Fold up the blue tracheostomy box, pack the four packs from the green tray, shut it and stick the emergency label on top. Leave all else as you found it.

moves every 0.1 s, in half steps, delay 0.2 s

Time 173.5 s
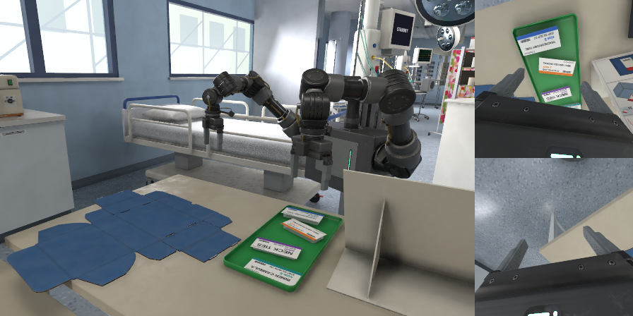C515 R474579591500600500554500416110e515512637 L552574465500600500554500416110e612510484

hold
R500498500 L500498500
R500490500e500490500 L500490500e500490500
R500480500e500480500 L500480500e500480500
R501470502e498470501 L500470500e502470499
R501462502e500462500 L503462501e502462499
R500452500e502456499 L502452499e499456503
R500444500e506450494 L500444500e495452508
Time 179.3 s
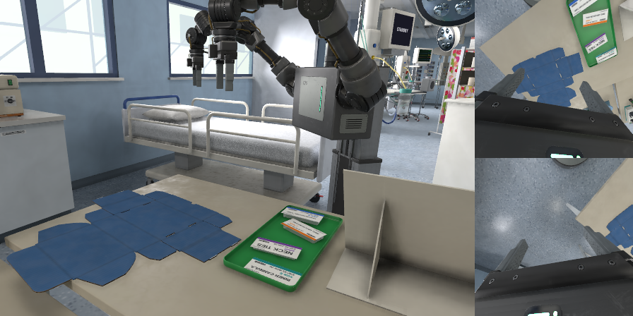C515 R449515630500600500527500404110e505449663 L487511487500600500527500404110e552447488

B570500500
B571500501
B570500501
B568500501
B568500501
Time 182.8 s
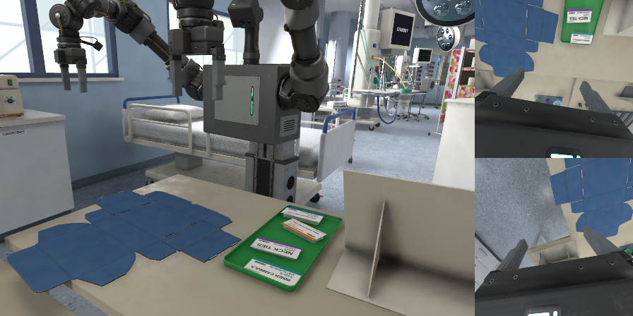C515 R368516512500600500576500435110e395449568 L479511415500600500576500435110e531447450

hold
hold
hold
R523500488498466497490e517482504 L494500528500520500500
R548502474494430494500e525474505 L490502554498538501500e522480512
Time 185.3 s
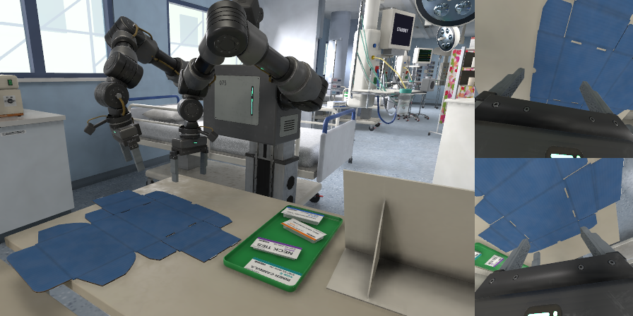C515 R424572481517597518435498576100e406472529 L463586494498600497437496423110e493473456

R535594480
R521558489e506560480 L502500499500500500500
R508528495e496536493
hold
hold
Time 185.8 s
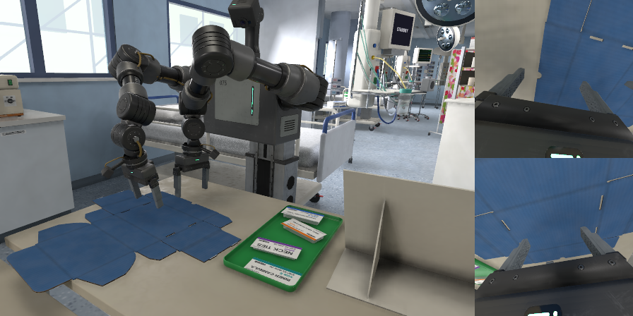C515 R434597475516597519423500563100e411494517 L463597499497600497436496423110e483486460

hold
hold
hold
R499538491 L500514496
R499572484501498502500e518572479 L497530492
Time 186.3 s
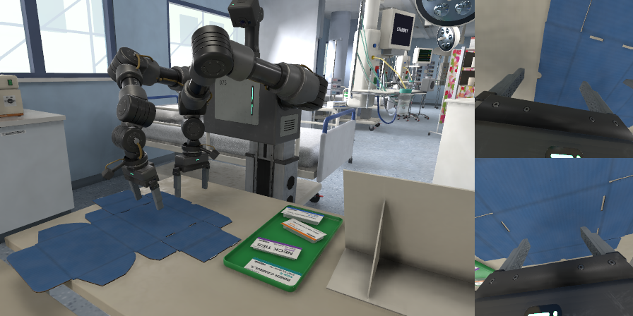C515 R434597475516597518423500564100e410496516 L463597499497600496436496423110e483487460

R501576487 L498542489
R500552493 L498542489e497548485
R499536498e499540498 L499540491e501556476
R501532502 L498536494
R499526503 L500524496
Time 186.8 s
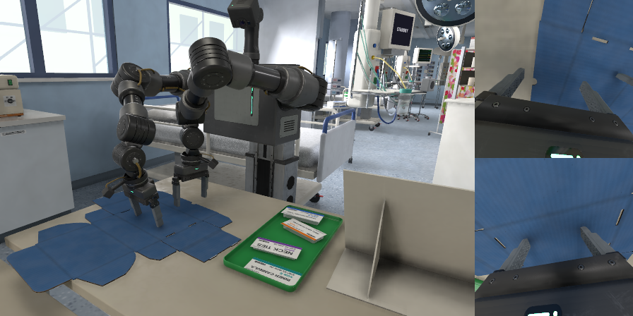C515 R434611473515597519422499563100e413508513 L462605497498600497436496423110e483493458

hold
L498504497
hold
hold
hold
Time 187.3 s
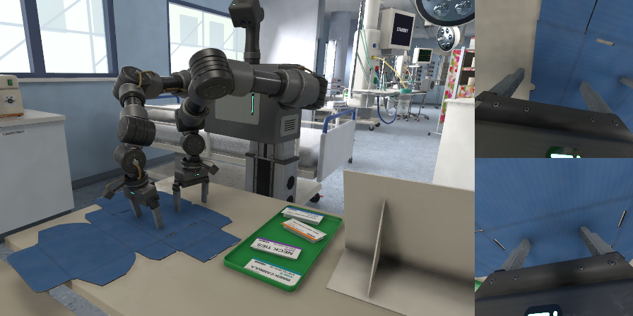C515 R434611473515597518422500563099e413511513 L463609497497600496436495423110e483500456

hold
L494500494
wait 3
L498514497
L496522493
L489520486
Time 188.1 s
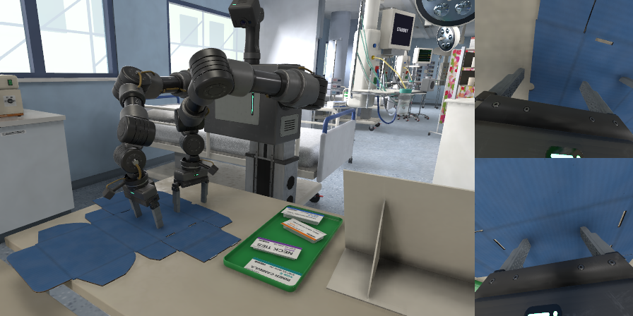C515 R434611473515597518422500563099e413511513 L462609496497600496436495423110e483500456

L484508479
L485504481501498502500
L491504487
hold
hold
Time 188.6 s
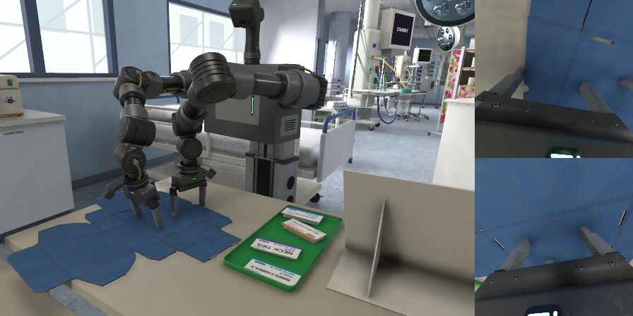C515 R434611473515597518422500563099e413511513 L461612495498600497436497423110e483503454

L491502487
L488502484
L488500484
L489496486
L489492486
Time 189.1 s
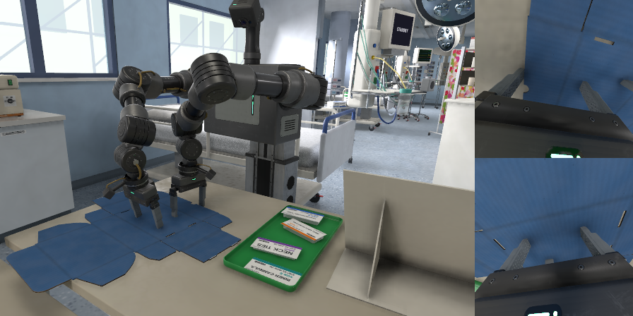C515 R434611473514597518423500563100e413511513 L461612494498600498437497423110e484503453

R502524503503500498500 L489486486
L489482486
L489480486
L488480484
L486478483
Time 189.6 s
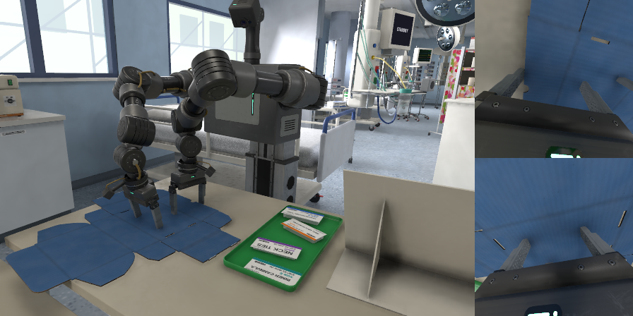C515 R433611472514597518423500563100e413511513 L460609494498600498436497423110e485501453

L485478481
L484480482
L485488484
hold
hold
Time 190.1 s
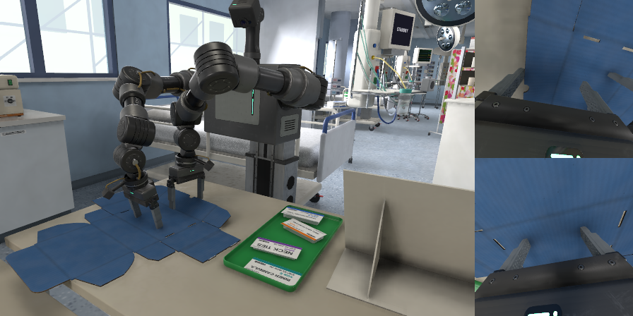C515 R433611472514597518423500564100e413511513 L459604493498600498436497423110e486497452

hold
hold
hold
hold
L499502498
hold
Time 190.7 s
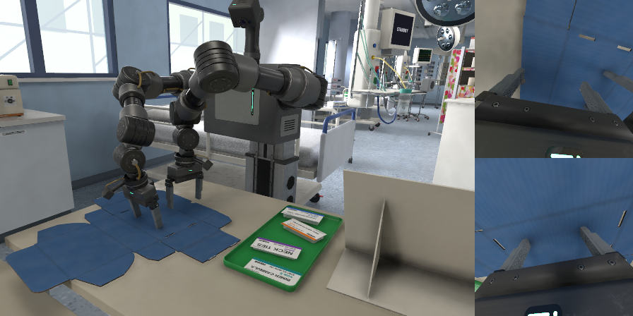C515 R433611472515597518423500564100e413511513 L458603491497600497437496422110e486496452

hold
hold
L517506520
L532508539e484502520
L528506532
L509502511
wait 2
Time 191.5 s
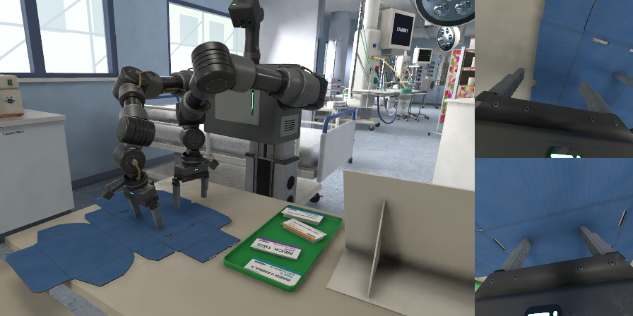C515 R433611472515597518423500564100e413511513 L463604497496600497437495423110e484496455

L497516495
L495530492501502497500
L494536490
L491534487
L486524483
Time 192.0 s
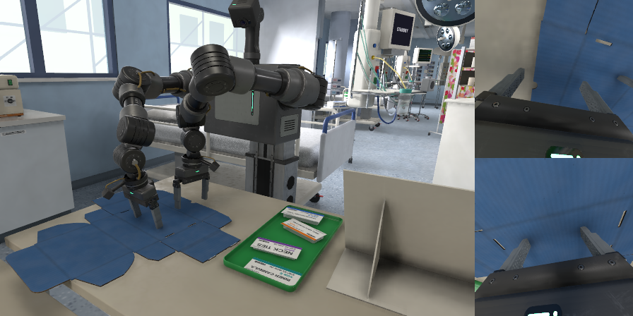C515 R433611472515597518423500564100e413511513 L463607497497600497437496423110e484499455

L482512479
L486502483
hold
L495500492498500501500
hold
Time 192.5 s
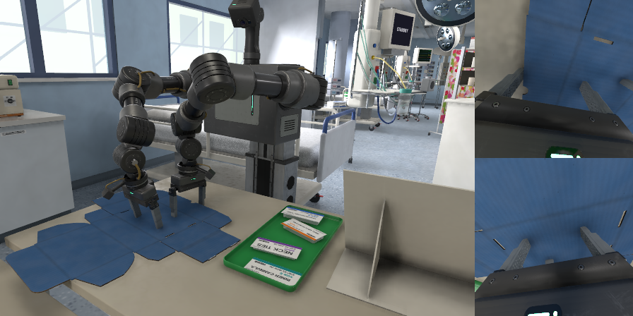C515 R433611472515597518423500564100e413511513 L461611494498600498436497423110e484503454

L495502492
L492502488
L489502483
L485500481
L485498481
L486496483
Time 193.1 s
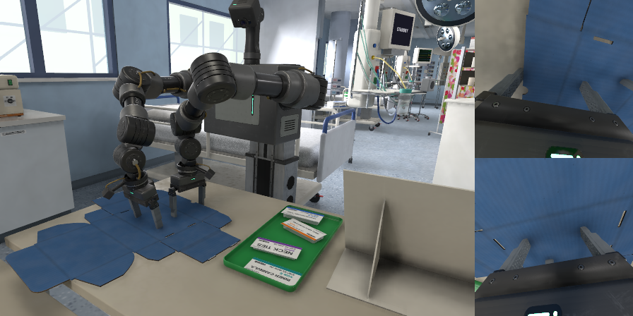C515 R433611472514597517423500564100e413511513 L460611494499600498436498423110e484503453

L486492483
L486486483
L486482483
L485482481
L484480482
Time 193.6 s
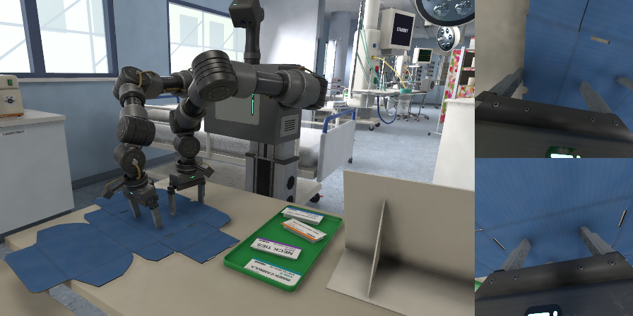C515 R433611472514598517423500564100e413511513 L460609493499600499436498424110e485501453

L483480480e504472502
L483482480
L484488482
L486494483
hold
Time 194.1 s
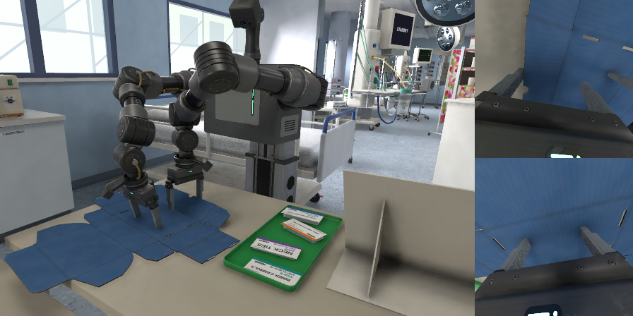C515 R433611472514598517423500564100e413511513 L459604492499600499435498424110e486496453

hold
hold
R505518508 L499508498489500509485
R505514508 L509512511484500515480
L518514521480500517500
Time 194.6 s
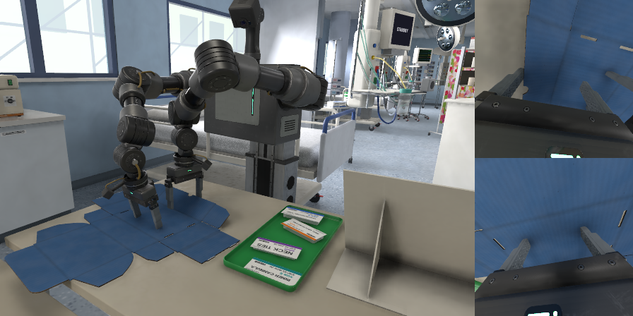C515 R433611472514598517423500564100e413511513 L459603491499600498436498423110e486495453

L520512520480500517500e464518547
L516518514474500519500e456536554
R504514507 L507518507474500522500
L495508496480500517500
L487494487489500509500
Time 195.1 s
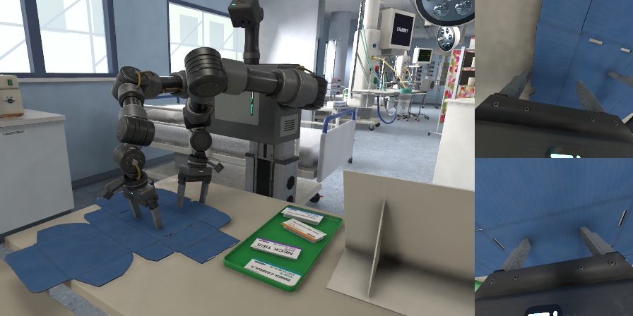C515 R433611472515597518423500564100e413511513 L463607496484597481438475426090e479499461

L489478486493500504500
L492466488492500505470
L495464492487500509500
L495470492486500511500
L483468478483500514500
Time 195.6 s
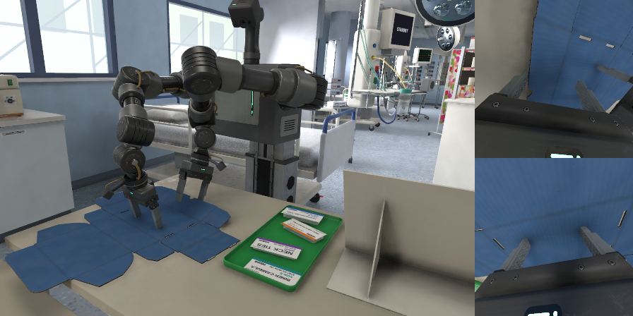C515 R433611472515597518423500564100e413511513 L461603494477593472440463429088e475498468

L468470461483500514464
L465482456
L468496461
L465508456
L460516449498500501500
